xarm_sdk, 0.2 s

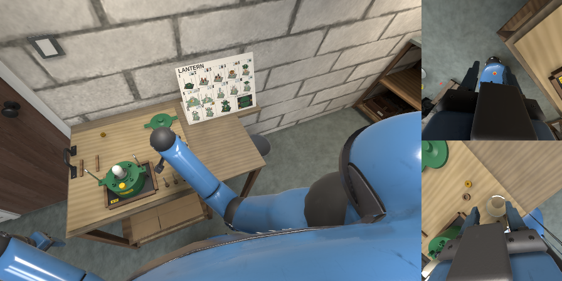R 509 -43 155, 33 -16 -93, -56 -83 -6, 60. L 327 462 83, 6 6 -100, 60 -80 -1, 54. Base. Camera 96 -26 815, 52 -20 -83, -36 -93 0
right.set_servo_cartesian([508.5, -42.6, 154.7, -176.5, -21.0, -35.4])
right.set_gripper_position(542)
left.set_servo_cartesian([326.7, 461.7, 82.7, -179.2, -4.9, 37.1])
left.set_gripper_position(486)
base.move(0.0, 0.0, 0.0)

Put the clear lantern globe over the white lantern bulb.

right.set_servo_cartesian([505.5, -50.6, 145.4, -179.7, -21.6, -31.3])
left.set_servo_cartesian([327.0, 462.1, 82.3, -179.2, -4.9, 37.1])
base.move(-0.2, -0.1, 0.0)
